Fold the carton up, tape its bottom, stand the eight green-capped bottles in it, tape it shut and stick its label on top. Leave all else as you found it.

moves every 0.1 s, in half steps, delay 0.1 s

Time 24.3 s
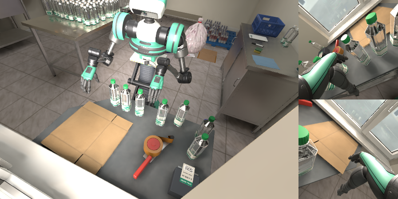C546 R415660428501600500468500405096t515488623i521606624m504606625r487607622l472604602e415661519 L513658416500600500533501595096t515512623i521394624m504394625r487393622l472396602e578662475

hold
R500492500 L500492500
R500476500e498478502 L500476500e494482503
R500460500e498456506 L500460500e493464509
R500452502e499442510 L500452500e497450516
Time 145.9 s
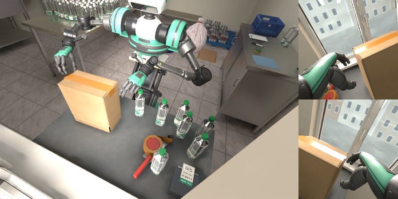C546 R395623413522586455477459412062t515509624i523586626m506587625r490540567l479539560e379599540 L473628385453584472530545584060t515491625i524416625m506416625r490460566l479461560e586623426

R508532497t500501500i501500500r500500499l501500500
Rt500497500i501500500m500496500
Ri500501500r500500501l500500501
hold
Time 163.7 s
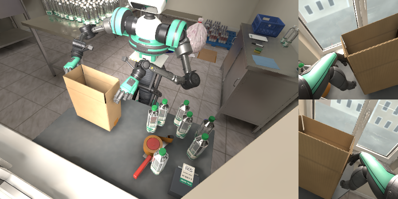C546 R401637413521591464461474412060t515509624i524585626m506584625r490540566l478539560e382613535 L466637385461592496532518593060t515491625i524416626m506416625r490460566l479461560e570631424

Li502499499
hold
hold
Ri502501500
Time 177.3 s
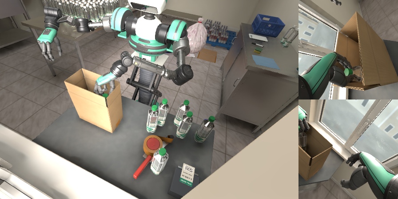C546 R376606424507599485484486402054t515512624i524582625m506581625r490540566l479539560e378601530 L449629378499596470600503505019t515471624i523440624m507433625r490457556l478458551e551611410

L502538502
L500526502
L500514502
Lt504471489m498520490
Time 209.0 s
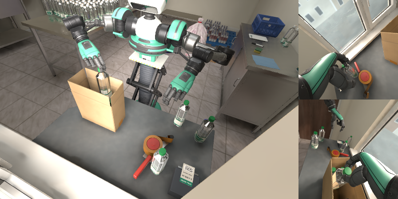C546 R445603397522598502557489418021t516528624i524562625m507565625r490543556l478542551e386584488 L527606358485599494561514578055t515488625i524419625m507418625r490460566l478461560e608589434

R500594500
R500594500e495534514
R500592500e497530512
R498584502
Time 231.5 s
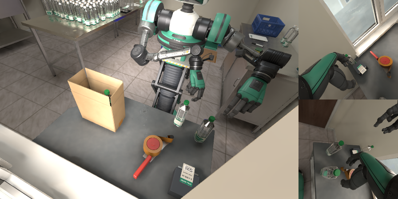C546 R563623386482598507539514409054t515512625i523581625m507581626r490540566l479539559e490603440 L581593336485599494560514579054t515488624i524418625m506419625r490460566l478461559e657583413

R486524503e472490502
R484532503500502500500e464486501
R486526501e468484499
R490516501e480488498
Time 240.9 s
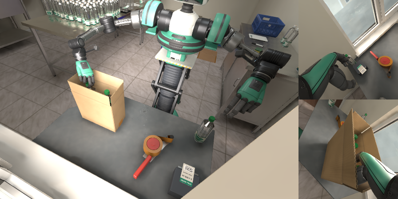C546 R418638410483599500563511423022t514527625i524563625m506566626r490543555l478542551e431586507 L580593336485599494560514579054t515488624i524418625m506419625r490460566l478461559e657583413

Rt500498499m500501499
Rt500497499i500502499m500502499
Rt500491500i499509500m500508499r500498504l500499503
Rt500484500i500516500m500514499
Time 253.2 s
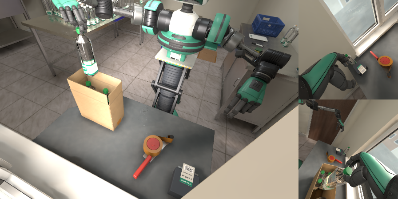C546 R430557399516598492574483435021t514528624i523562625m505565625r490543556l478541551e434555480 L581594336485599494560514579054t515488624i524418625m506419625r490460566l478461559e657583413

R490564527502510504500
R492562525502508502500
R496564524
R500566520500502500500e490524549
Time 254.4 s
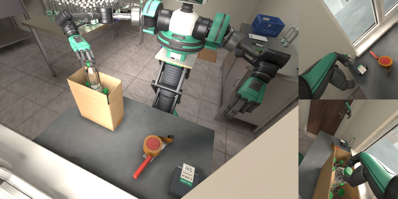C546 R428604407514599492570485431021t514528624i523562625m505565625r490543556l478541551e429572503 L580594336485599494560514579054t515488624i524418625m506419625r490460566l478461559e657583413

R500592502500500502500
R502592500e502514504
R502592500t503531487
R500586500
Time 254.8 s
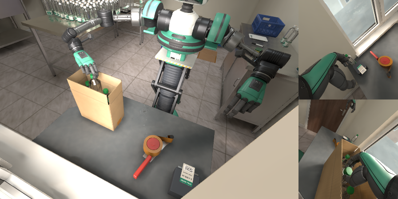C546 R429624407513599492570485431021t514528624i523562625m505565625r490543556l478541551e429576505 L580593336485599494560514579054t515488624i524418625m506419625r490460566l478461559e657583413

R500568502
R498546502
R500532502
R500526502
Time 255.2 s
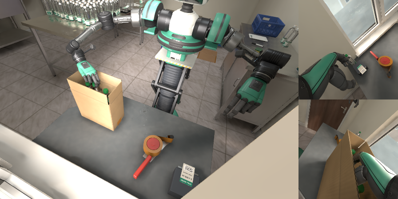C546 R428637407513599492570485431021t514528624i523562625m505565625r490543556l478541551e429579504 L581594336485599494560514579054t515488624i524418625m506419625r490460566l478461559e657583413

hold
R500502502
hold
hold
hold
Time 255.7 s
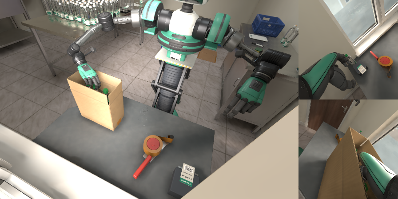C546 R429640407513599492570485431021t514528624i523562625m505565625r490543556l478541551e430581503 L581594336485599494560514579054t515488624i524418625m506419625r490460566l478461559e657583413

R500498504t501517495i499493498m500491496
Rt500499500i500499500m500499500
Ri500501500m500501500
Rt500499500i500502500m500501500
Rt500499500i500502500m500502500
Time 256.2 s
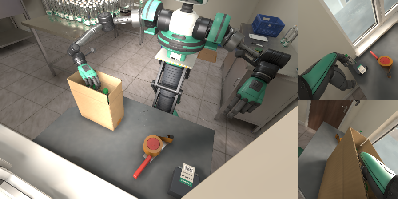C546 R429640407513599492570485431024t514526624i523563625m505566626r490543556l478541551e430581503 L581594336485599494560514579054t515488624i524418625m506419625r490460566l478461559e657583413

Rt500498500i500503500m500502500
Rt501492500i500509500m500508499r500499504l500499503
Rt501485500i500516500m500513499
Rt501483499i500518499m501512499r500498507l501498506
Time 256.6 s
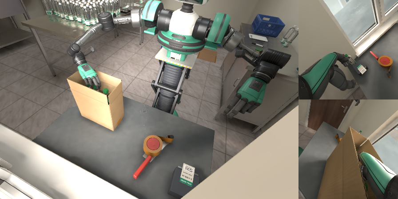C546 R428640407513599492570485431031t514523624i524568625m505570626r490542556l478541551e430581503 L581594336485599494560514579054t515488624i524418625m506419625r490460566l478461559e657583413

Rt501486499i500514499m501507500r500499504
Rt501491499i500503500l500500503
Ri500497501r500500502l500500502
Rt501498500r500500502
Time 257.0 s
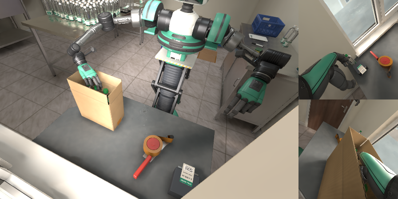C546 R429640407513599492570485431062t515507623i524585625m506582625r490541563l478540557e430581503 L581594336485599494560514579054t515488624i524418625m506419625r490460566l478461559e657583413

Rt500500501r500500502l501500502
Rt500501501i500499500r500500502
Rt500502501
Rt500503500l500500501
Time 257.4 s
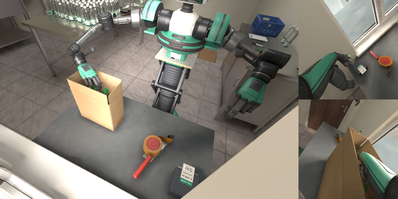C546 R428640407513599492570485431059t515507624i524582626m506582625r490541565l479540559e430581503 L581594336485599494560514579054t515488624i524418625m506419625r490460566l478461559e657583413

Rt500504500
hold
Rt500503500
Rt499502500
hold
R502498502
R502496500
R500480494
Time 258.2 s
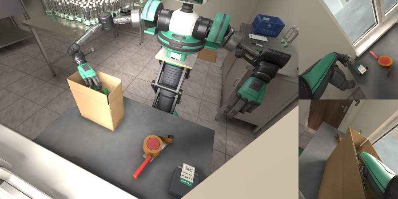C546 R428640407513599492570485431054t514513624i523582625m506582625r490541566l478539560e430581503 L581594336485599494560514579054t515488624i524418625m506419625r490460566l478461559e657583413

R497454486
R496424478t501500500
R494402473
R496388478500502500500e497472482
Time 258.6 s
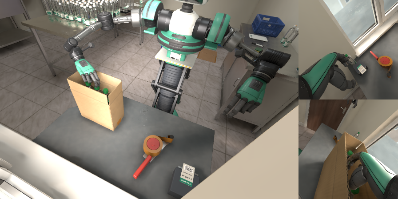C546 R428629404513599491570485431054t515513624i524582625m506582625r490541566l478539560e429579501 L581593336485599494560514579054t515488624i524418625m506419625r490460566l478461559e657583413

R499382488e497464488
R500386498502510500500
R500396502504526498500
R498404504504542498500
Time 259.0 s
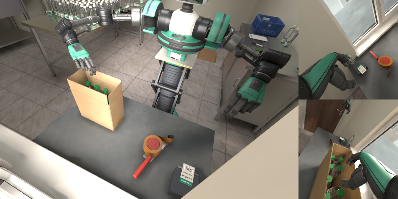C546 R427607401512599492567486427054t515513624i524582625m506582625r490541566l478539560e429573499 L581593336485599494560514579054t515488624i524418625m506419625r490460566l478461559e657583413

R498404502506556499500
R498398502506566500500
R500394500508572499500
R500396502504570498500
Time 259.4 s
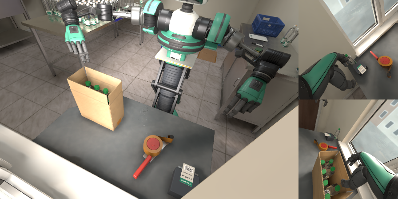C546 R426587402509599492534489406054t515513624i524582625m506582625r490541566l478539560e428568505 L581593336485599494560514579054t515488624i524418625m506419625r490460566l478461559e657583413

R500402502500566496500
R500416502494556496500
R500436502492542495500e503480508
R500460502492526497500
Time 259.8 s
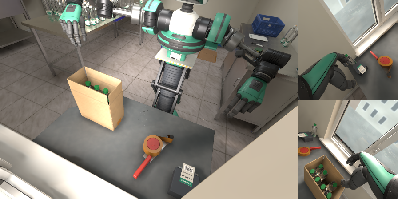C546 R426568402507599487489488401054t515513624i524582625m506582625r490541566l478539560e429562507 L581593336485599494560514579054t515488624i524418625m506419625r490460566l478461559e657583413

hold
L500498500
hold
hold
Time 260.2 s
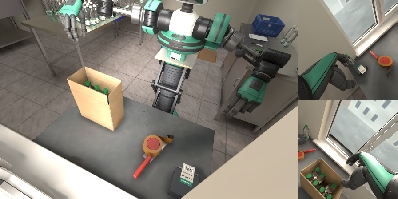C546 R426566402506599485484486402054t515513624i524582625m506582625r490541566l478539560e429561507 L581593336485599494560514579054t515488624i524418625m506419625r490460566l478461559e657583413

L500500500
R500506500e498514496 L500506500e500508500
R500518500e497532490 L500520500e498524498
R500536498e497552488 L500536500e496542496
R498548498e495562488 L498548500e496554496
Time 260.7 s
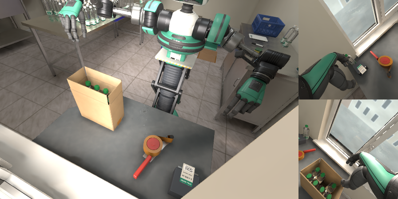C546 R426567402506599485484486402054t515513624i524582625m506582625r490541566l478539560e429564507 L581595336485599493560515579054t515488624i524418625m506419625r490460566l478461559e657585413

R498556498e495566490 L498554498e500554498
R500558498e495566492 L498556500e500552498
R500550500e497560492 L500550500e502548498
R500544500500500498500e497554492 L502544500e500546496
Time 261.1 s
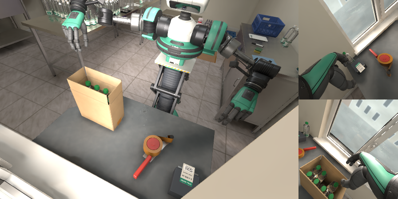C546 R426580401506599485484486402054t515513624i524582625m506582625r490541566l478539560e428580505 L580607336485599494560514579054t515488624i524418625m506419625r490460566l478461559e657598413

R500542500e495554492 L502544500502500500500e500544496
R500542500502500500500e495552490 L500542500e500542496
R500540500e497550492 L500538500e502538496
R500540500e495550492 L500540500e502540496
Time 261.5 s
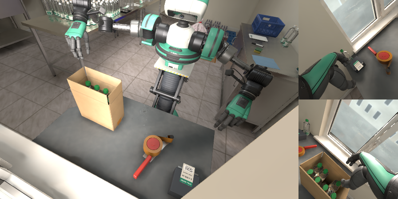C546 R426587401507599485484487402054t515513624i524582625m506582625r490541566l478539560e427588504 L581615336485599495560514579054t515488624i524418625m506419625r490460566l478461559e657604412

R500544500e495556494 L500544500e502544496
R500544500e495558492 L500544500e502544496
R500542500e495556492 L500542500e504542498
R502542502e495556492 L500542502e504540498
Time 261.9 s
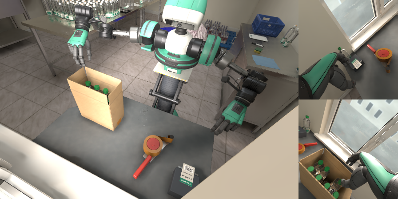C546 R426596401507599486484487402054t515513624i524582625m506582625r490541566l478539560e426599502 L580624335485599495560514579054t515488624i524418625m506419625r490460566l478461559e658613412

R502540502e495556492 L500542502e504540498
R502536502e495556490 L500536502e504538496
R502528502498500500500e494556481 L502526502498500500500e502538494
Re496544482 L502514502e500530494
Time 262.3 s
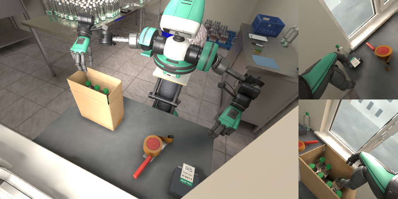C546 R426604402507599485484487402054t515513624i524582625m506582625r490541566l478539560e425610500 L580632336485599494560514579054t515488624i524418625m506419625r490460566l478461559e659621411

R500502502 L500502502
hold
hold
hold
